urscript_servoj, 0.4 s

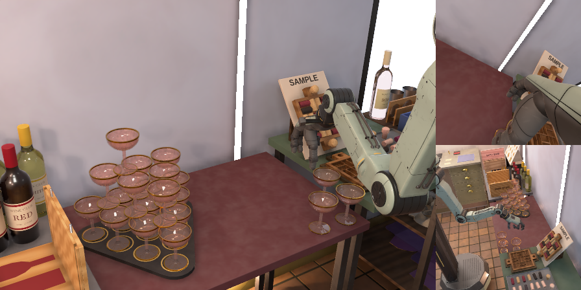R joints 17 10 101 2 -75 -2, 624 -142 928, 0 1 -100, 97 -26 -1, 95, tips 19 -1 148, 30 113 150, 9 113 149, -13 48 79. Torso joints 748. Base. Camera -396 780 1638, 77 -46 -45, -50 -86 2
servoj([0.3026, 0.1810, 1.7640, 0.0326, -1.3078, -0.0336])
rq_move(45)
set_thumb([0.019, -0.001, 0.148])
set_index([0.030, 0.113, 0.150])
set_middle([0.009, 0.113, 0.149])
set_ring([-0.013, 0.048, 0.079])
set_torso([0.748])
set_base([0.000, 0.000, 0.0000])

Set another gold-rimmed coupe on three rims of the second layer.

servoj([0.4386, 0.1817, 1.6486, 0.0396, -1.1895, -0.0645])
set_index([0.030, 0.114, 0.150])
